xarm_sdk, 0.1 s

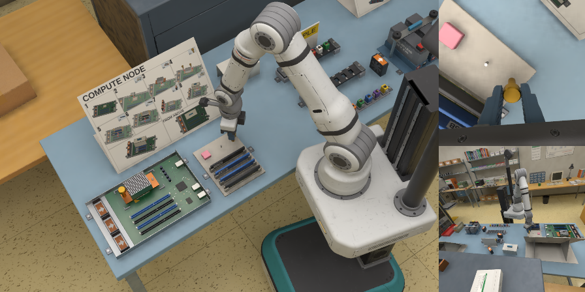R 296 -313 53, 0 0 -100, -52 -86 0, 23. Base. Camera 578 657 1558, -13 -52 -84, -94 33 -6
arm.set_servo_cartesian([296.0, -312.9, 53.0, 179.7, 0.1, -31.0])
arm.set_gripper_position(177)
base.move(0.0, 0.0, 0.0)

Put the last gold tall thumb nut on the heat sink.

arm.set_servo_cartesian([295.7, -312.5, 58.3, 179.7, 0.1, -31.0])
arm.set_gripper_position(130)
base.move(0.2, 0.0, 0.0)
